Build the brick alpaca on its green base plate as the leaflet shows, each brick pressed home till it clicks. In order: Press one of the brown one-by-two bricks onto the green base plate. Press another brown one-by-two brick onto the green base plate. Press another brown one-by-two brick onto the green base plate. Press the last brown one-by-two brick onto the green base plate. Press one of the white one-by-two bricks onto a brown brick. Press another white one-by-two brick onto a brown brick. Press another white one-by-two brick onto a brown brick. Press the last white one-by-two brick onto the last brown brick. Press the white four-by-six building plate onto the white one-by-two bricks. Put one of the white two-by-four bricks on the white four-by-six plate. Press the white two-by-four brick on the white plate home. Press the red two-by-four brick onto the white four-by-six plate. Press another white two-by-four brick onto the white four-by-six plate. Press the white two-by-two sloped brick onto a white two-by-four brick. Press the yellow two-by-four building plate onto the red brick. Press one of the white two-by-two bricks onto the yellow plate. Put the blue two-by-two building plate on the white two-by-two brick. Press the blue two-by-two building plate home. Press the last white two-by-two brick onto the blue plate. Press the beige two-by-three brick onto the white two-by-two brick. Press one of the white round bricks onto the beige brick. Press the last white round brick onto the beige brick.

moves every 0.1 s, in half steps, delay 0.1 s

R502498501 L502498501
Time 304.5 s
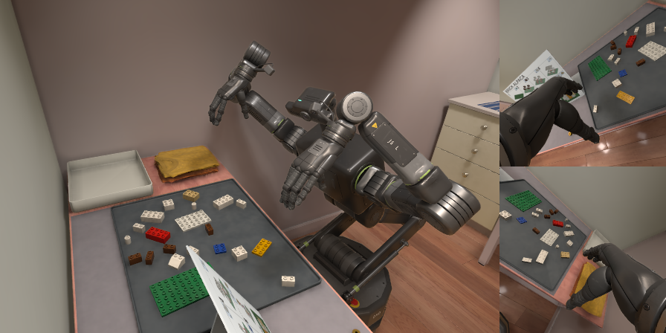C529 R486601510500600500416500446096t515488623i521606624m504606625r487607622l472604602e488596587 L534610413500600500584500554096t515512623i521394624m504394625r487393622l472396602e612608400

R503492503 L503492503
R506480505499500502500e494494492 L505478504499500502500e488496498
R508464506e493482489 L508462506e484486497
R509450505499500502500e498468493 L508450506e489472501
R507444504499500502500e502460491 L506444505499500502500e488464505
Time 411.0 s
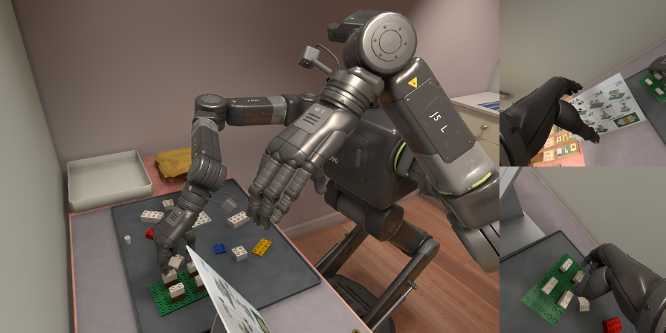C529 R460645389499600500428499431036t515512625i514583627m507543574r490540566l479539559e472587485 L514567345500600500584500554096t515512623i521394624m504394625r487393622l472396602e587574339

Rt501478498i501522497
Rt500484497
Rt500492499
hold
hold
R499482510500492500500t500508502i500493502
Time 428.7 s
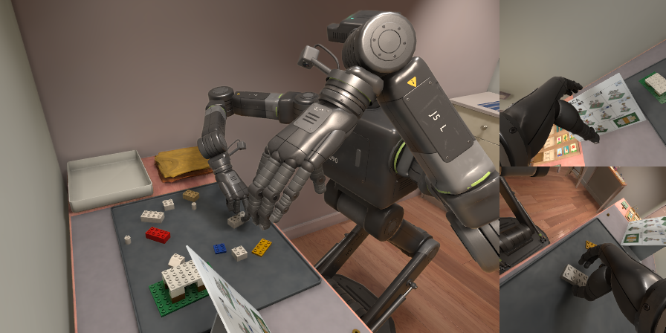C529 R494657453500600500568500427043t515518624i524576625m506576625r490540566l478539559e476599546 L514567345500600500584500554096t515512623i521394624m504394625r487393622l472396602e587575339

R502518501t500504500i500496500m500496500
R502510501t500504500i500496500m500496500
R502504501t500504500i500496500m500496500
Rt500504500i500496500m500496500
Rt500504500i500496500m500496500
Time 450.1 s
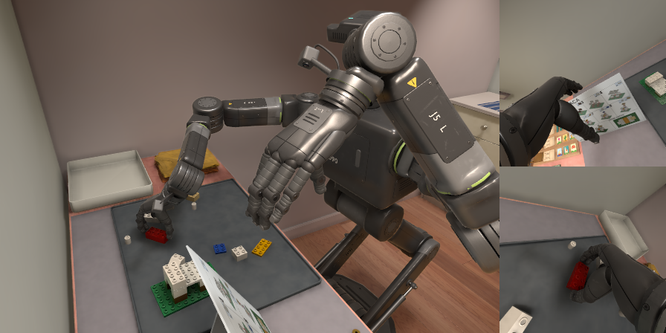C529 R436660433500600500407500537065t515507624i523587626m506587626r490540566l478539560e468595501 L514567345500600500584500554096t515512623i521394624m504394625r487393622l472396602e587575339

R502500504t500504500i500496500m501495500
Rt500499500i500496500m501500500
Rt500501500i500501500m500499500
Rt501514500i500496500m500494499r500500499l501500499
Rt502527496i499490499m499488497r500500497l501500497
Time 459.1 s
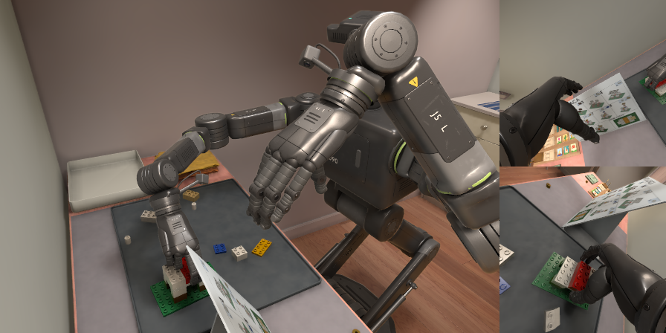C529 R467648390501600500554500416075t515501624i524591625m507592625r490542558l478541553e473600482 L515567345500600500584500554096t515512623i521394624m504394625r487393622l472396602e587575339

R493452518499530502500
R487450528499538502500r500500502l500500502e485464552
R481454539498542499500r500500502e484462560
R477462543498544499500r500500502
R475470549500544500500r500500502l501500502
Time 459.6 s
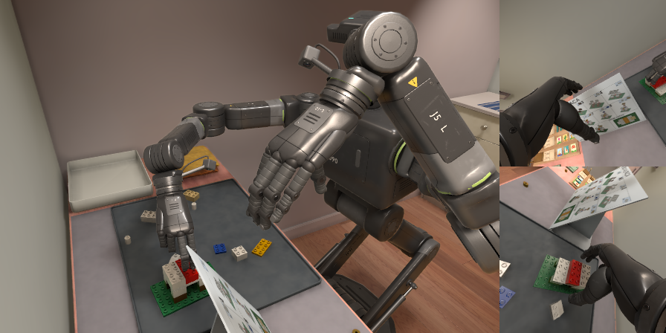C529 R464638394500600500531500405082t515498624i524595625m507595625r490541563l478540557e470593492 L514567345500600500584500554096t515512623i521394624m504394625r487393622l472396602e587575339

R473474551500542500500r500500502
R472480552500542500500
R471484554500542500500l500499501
R471488554500544500500
R471490554501544498500e505476551
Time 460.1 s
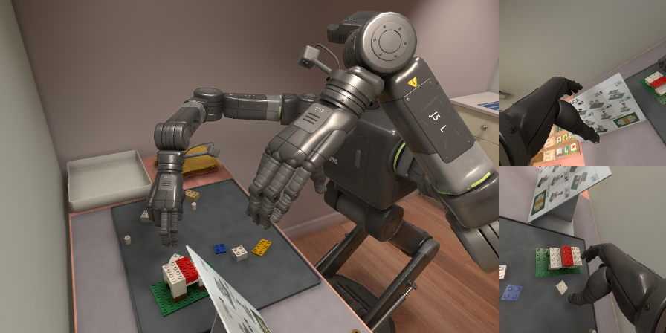C529 R456632408500600500490500400082t515498624i524595625m507595625r490541566l478539559e468586511 L514567345500600500584500554096t515512623i521394624m504394625r487393622l472396602e587575339

R471494554501544498500
R471494554500542500500
R471500557500542500500
R469500555500544500500
R471502554500544500500
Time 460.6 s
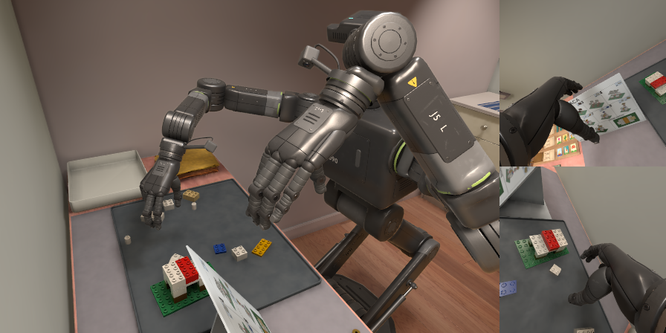C529 R448631421500600500454500411082t515498624i524595625m507595625r490541566l478539560e469583522 L514567345500600500584500554096t515512623i521394624m504394625r487393622l472396602e587575339

R471504554500542500500
R472508555500542500500
R471508554500542500500e507496526
R472512552500544500500
R473514551502542501500
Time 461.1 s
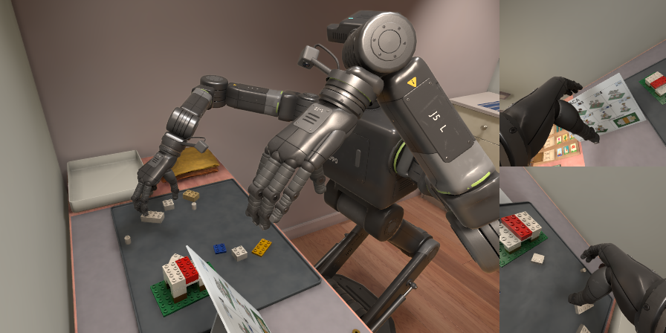C529 R440633433500600499428500431082t515498624i524595625m507595625r490541566l478539560e470583529 L514567345500600500584500554096t515512623i521394624m504394625r487393622l472396602e587575339

R473518551502542501500
R472520549500542500500
R472524549500544500500
R476528548501544498500
R478534545501542498500e498506496
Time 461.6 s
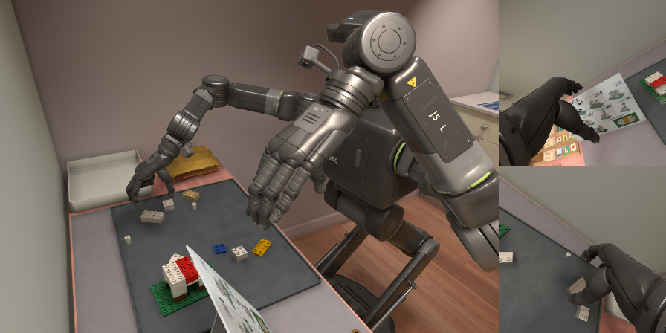C529 R433638445500600499407500462082t515498624i524595625m507595625r490541566l478539560e471584533 L514567345500600500584500554096t515512623i521394624m504394625r487393622l472396602e587575339

R479538540500542500500
R482544531500542503500
R487548525502542501500
R493546515500534500500
R497538510500526500500
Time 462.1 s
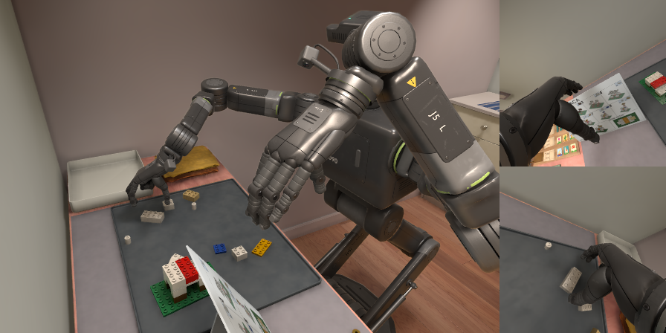C529 R427648454500600500400500498082t515498624i524595625m507595625r490541566l478539560e471588531 L514567345500600500584500554096t515512623i521394624m504394625r487393622l472396602e587575339

R502522504500516500500
hold
hold
hold
hold
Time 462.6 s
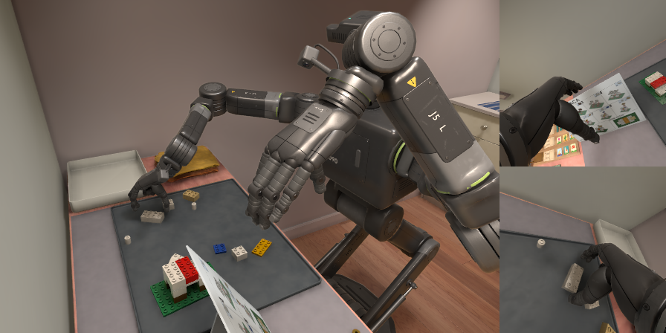C529 R427654455500600500401500511082t515498624i524595625m507595625r490541566l478539560e470590529 L514567345500600500584500554096t515512623i521394624m504394625r487393622l472396602e587575339

hold
hold
R501498498
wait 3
R503508500t500507500i500495500m500494500
R501520498
R501526498t500507500i500495500
